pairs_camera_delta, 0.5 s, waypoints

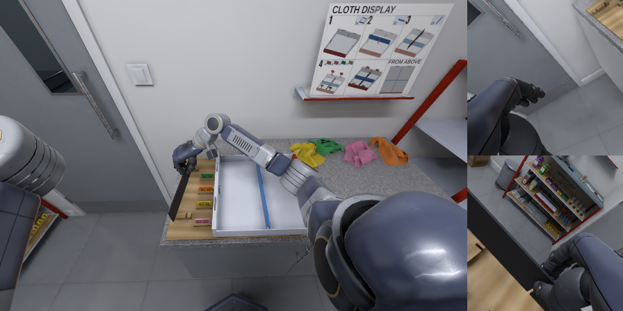R -181 62 654, -12 72 69, -97 5 -22, 0, tips 17 39 123, 20 54 125, 5 50 125, -12 46 121, -28 49 109. L -487 246 293, 0 72 70, 11 69 -71, 96, tips 15 12 123, 21 -106 124, 4 -106 125, -13 -107 122, -28 -104 102. Base. Head -26 44. Camera 645, 0 -71 -70

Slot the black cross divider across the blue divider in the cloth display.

R: position x=+41 y=-6 z=-11 rotation rx=-0.5 ry=+4.9 rz=+7.2 grip=+1 thumb thumb_x=+1 thumb_y=+31 thumb_z=-17 index index_x=-1 index_y=-21 index_z=-11 middle middle_x=+0 middle_y=-9 middle_z=-5 ring ring_x=+0 ring_y=-2 ring_z=-1 little little_x=+0 little_y=+0 little_z=+0 | L: position x=+0 y=+0 z=+0 | base forward=+0 left=+0 turn_left=+0.0
